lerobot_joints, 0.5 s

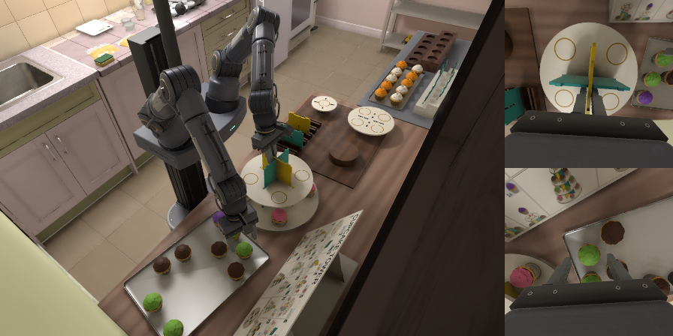R joints -5 46 -35 83 6 41 0, 560 -370 91, 16 -7 -99, -38 -92 0, 69. L joints -30 52 17 76 -39 64 53, 494 -104 195, 18 -2 -98, -12 -99 0, 10. Torso joints 590. Base. Camera 920 -751 988, -42 53 -73, 81 58 -4
{"right_j1.pos": -5.5, "right_j2.pos": 45.5, "right_j3.pos": -34.6, "right_j4.pos": 82.7, "right_j5.pos": 6.4, "right_j6.pos": 40.7, "right_j7.pos": 0.0, "right_grip.pos": 62, "left_j1.pos": -30.0, "left_j2.pos": 52.2, "left_j3.pos": 16.8, "left_j4.pos": 76.1, "left_j5.pos": -38.6, "left_j6.pos": 63.9, "left_j7.pos": 53.4, "left_grip.pos": 9, "t1.pos": 589.6, "forward.pos": 0.0, "left.pos": 0.0, "turn_left.pos": 0.0}

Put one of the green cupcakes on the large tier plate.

{"right_j1.pos": -5.5, "right_j2.pos": 45.5, "right_j3.pos": -34.6, "right_j4.pos": 82.8, "right_j5.pos": 6.3, "right_j6.pos": 40.7, "right_j7.pos": 0.0, "right_grip.pos": 62, "left_j1.pos": -30.2, "left_j2.pos": 50.3, "left_j3.pos": 17.2, "left_j4.pos": 75.5, "left_j5.pos": -37.7, "left_j6.pos": 65.8, "left_j7.pos": 52.6, "left_grip.pos": 12, "t1.pos": 589.6, "forward.pos": -0.1, "left.pos": 0.0, "turn_left.pos": 0.0}
